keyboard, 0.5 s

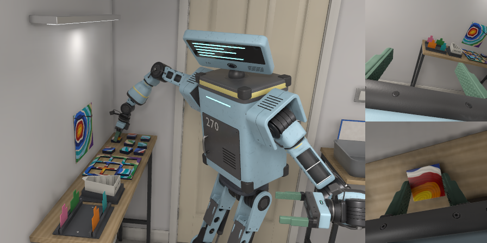R -365 757 1913, -33 94 4, 11 -1 99, 54. L 312 523 838, -98 7 16, 16 -5 99, 110. Base. Camera 782, 2 31 95, 100 -5 0

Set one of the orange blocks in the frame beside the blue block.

R> r27 s3 q1 x10
